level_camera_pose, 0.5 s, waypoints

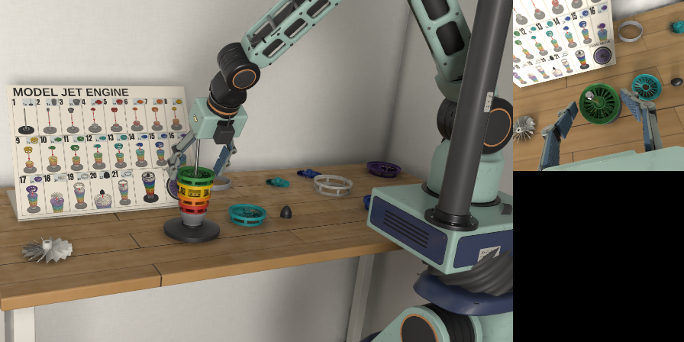R -89 394 1244, -26 86 44, 87 0 50, 96. Base. Camera 1300, 3 30 95, 100 -10 0
R478599561474586544587500550096 B500500500

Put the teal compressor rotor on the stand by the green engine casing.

R479593560474586544587500550100
